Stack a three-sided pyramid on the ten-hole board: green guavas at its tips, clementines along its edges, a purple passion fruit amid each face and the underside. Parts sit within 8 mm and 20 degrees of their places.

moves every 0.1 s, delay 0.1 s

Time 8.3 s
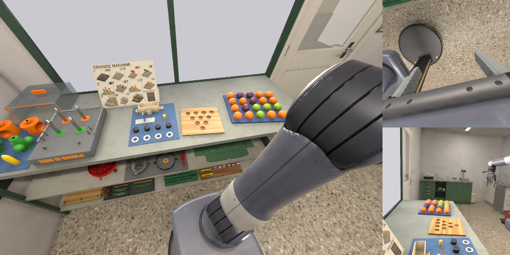C548 R617604320500600499595501530110e545527282

hold
B501497500
B503490498
B506481496
B509471495
B511463494
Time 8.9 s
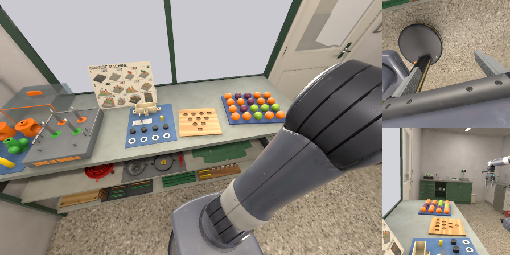C548 R618604320500600500595500530110e544527281

B513456493
B515449491
B517443490
B518439489
B519437489
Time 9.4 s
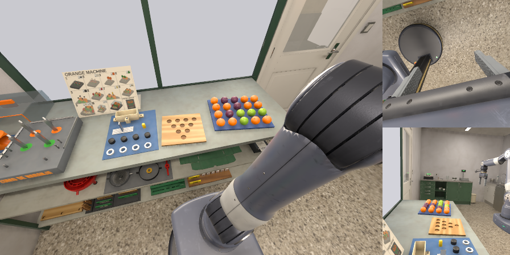C548 R617604320500600500595501530110e542527280

B519435489
B519436489
B518439490
B518441490
B516446491
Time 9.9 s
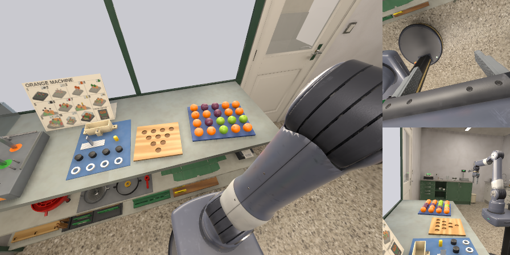C548 R617604320499600499595501530110e542527280

B514451491
B512458492
B510466494
B508475496
R498499499 B505485498
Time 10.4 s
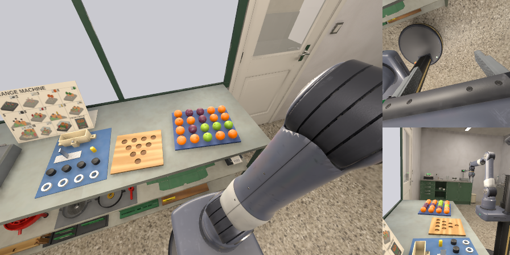C548 R617604320499600499595501530110e543527281

B502494499
hold
hold
hold
hold
